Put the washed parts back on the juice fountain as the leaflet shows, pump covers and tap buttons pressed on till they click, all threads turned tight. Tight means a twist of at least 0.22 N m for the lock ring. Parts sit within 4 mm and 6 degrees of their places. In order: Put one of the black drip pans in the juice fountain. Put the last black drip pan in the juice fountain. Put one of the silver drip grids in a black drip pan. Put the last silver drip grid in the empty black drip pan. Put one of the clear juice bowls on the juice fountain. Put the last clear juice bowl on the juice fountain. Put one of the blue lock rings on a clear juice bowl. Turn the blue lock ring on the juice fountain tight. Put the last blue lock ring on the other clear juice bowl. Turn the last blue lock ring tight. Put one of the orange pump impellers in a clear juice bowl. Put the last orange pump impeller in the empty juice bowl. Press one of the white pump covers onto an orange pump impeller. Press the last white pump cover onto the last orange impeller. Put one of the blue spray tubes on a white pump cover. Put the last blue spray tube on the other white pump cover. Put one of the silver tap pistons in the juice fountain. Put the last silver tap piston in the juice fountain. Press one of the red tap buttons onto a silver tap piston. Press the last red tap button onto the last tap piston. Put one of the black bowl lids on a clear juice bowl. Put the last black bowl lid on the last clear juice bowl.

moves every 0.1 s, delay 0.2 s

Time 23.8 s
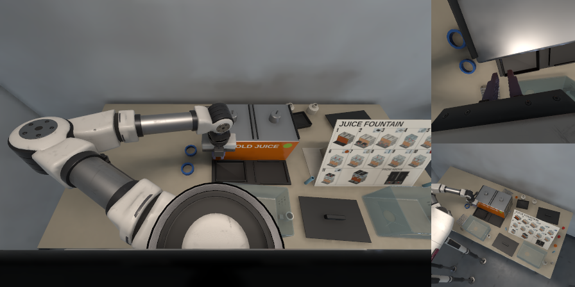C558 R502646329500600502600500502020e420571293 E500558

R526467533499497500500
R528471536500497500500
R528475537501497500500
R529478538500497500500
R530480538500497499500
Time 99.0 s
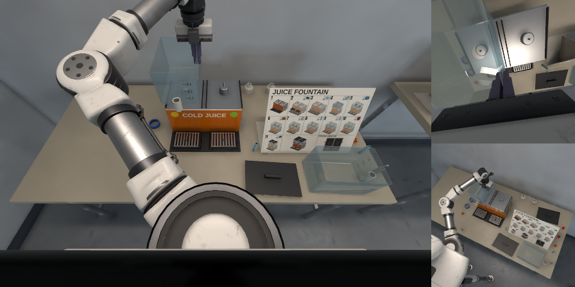C558 R482594396501600500600499501003e442553317 E500558

R499513498
R499517498501500502500
R500516499
R500512500
R500508500
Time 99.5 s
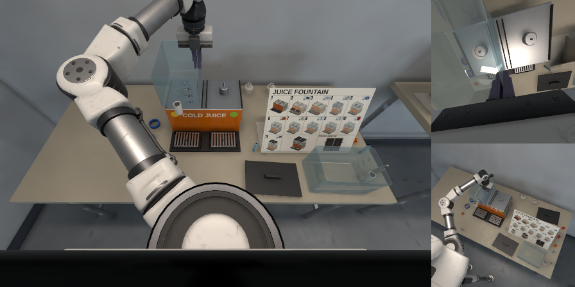C558 R482599396500600501600500500003e441556317 E500558

R500507500
R499507499
R499504499
R500500500
hold
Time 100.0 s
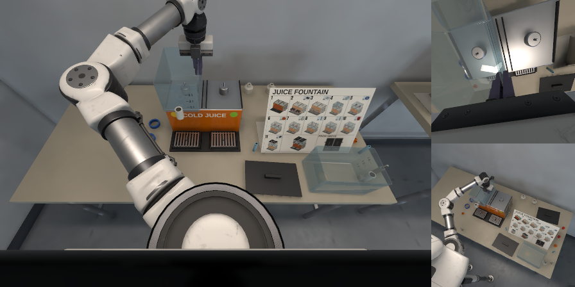C558 R482606396500600501600500500003e440559316 E500558

hold
R499505500
R499512500
R499514499
R500512499
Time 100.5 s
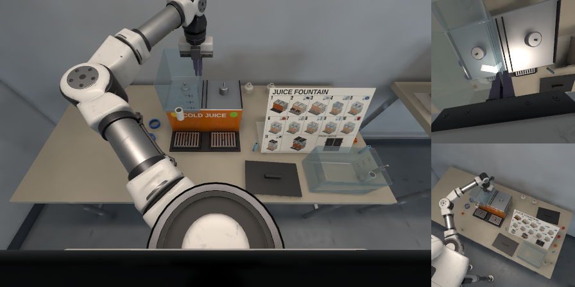C558 R482607396499600501600501500003e440559317 E500558

R500507499
hold
hold
R500500500
R500500500500500500514
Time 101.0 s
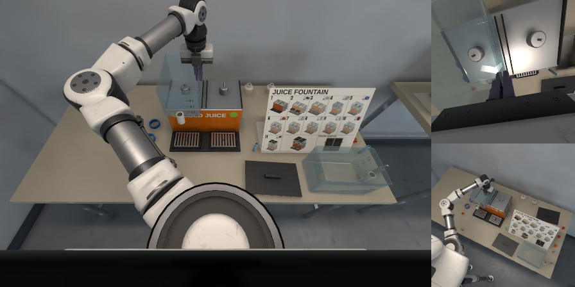C558 R482612396500600501600500500003e439562317 E500558

hold
hold
hold
hold
hold
R500485500
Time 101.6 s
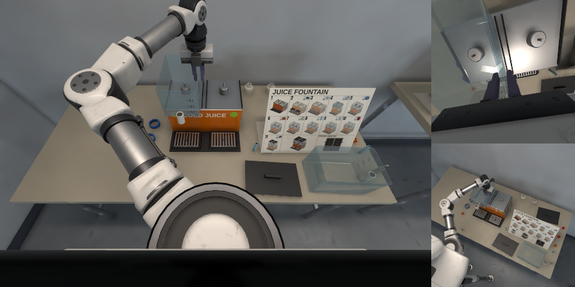C558 R482612396500600501600500500017e439562317 E500558

R501470499500499500503
R507460497500498500500
R516460494500496500500
R532475488500491500500
R545492482500487500500
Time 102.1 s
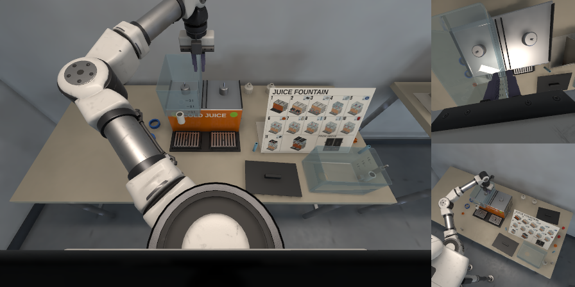C558 R484599395500600501600500503019e441556317 E500558

R551500480500486500500
R551501479499486500500
R551502479499485500500
R551504480500485500500
R551507480500485499500
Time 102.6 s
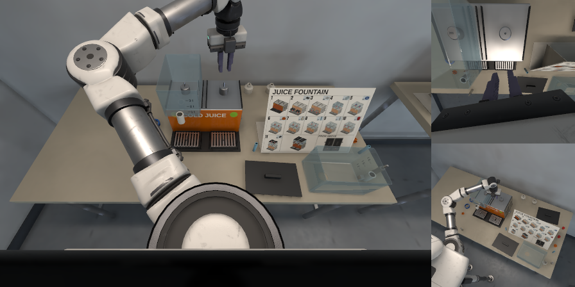C558 R509595385499600500596501527020e447551320 E500558

R551510480500485499500
R550512481500485499500
R549515481500486500500
R548517481500486500500
R548519481500485499500
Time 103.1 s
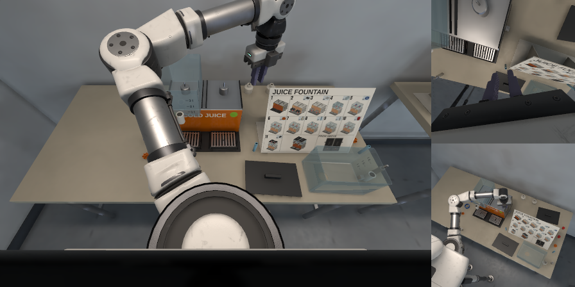C558 R537600375499600500585500553020e459549327 E500558

R548520481500485499500
R547520481500486499500
R548520481500486499500
R547521481500485500500
R548520481500485500500
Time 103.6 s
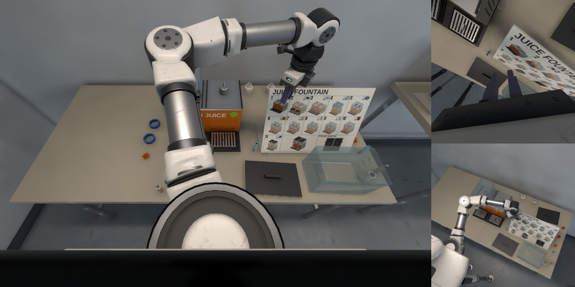C558 R564611364499600500568500574020e477551334 E500558

R548520481500486499500
R547520481500486499500
R547520481500486500500
R548520481500486500500
R547520481501486499500
